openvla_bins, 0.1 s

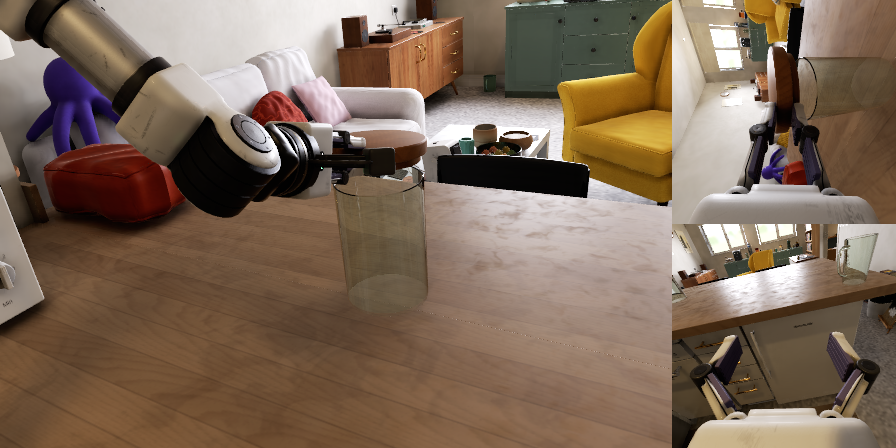R 247 429 -120, 59 -34 73, 80 30 -51, 96. L 16 -77 642, 48 -13 87, -3 99 17, 18. Camera 460, -11 -90 -43

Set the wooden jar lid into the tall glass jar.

128 128 128 128 128 128 255 128 128 128 128 128 128 25
